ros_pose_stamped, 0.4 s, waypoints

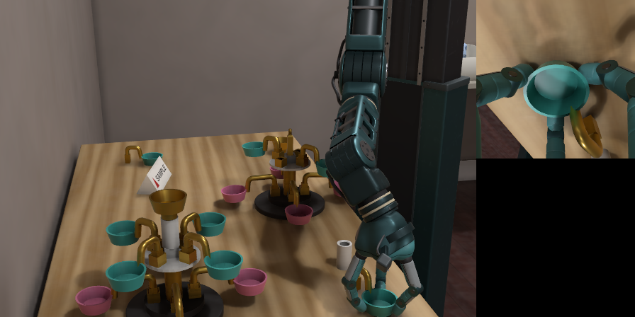R 429 282 19, 0 0 -100, 4 -100 0, 48, tips 0 -32 151, 28 16 152, -28 16 152. Base. Camera 1220 763 598, -66 -68 -34, -71 70 -2
pose: {position: {x: 0.4288, y: 0.2820, z: 0.0189}, orientation: {x: 1.000, y: 0.022, z: 0.001, w: 0.002}}
gripper: {position: 0.0479}
thumb: {thumb_x: 0.0000, thumb_y: -0.0318, thumb_z: 0.1515}
index: {index_x: 0.0283, index_y: 0.0164, index_z: 0.1518}
middle: {middle_x: -0.0279, middle_y: 0.0161, middle_z: 0.1520}
base: {forward: 0.0000, left: 0.0000, turn_left: 0.000}

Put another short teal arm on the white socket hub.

pose: {position: {x: 0.4288, y: 0.2807, z: 0.0398}, orientation: {x: 1.000, y: 0.022, z: 0.001, w: 0.002}}
gripper: {position: 0.0332}
thumb: {thumb_x: 0.0000, thumb_y: -0.0195, thumb_z: 0.1473}
index: {index_x: 0.0109, index_y: 0.0065, index_z: 0.1444}
middle: {middle_x: -0.0104, middle_y: 0.0057, middle_z: 0.1445}
base: {forward: 0.0001, left: 0.0000, turn_left: 0.000}
